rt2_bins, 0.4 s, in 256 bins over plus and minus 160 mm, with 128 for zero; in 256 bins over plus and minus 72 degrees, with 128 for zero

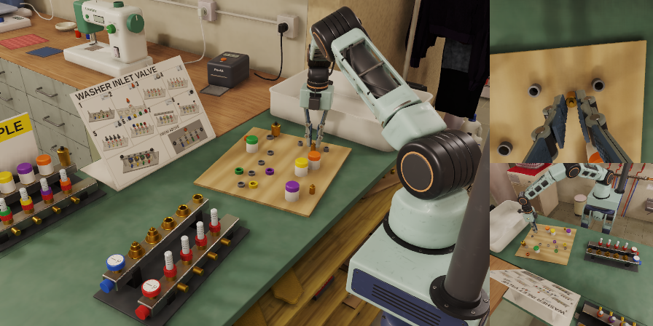R 514 -401 48, -1 0 -100, -93 -37 1, 15. Base. Camera -152 758 765, 54 -66 -52, -78 -63 -1

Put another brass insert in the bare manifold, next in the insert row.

0 128 128 130 128 128 128 255 128 128 128
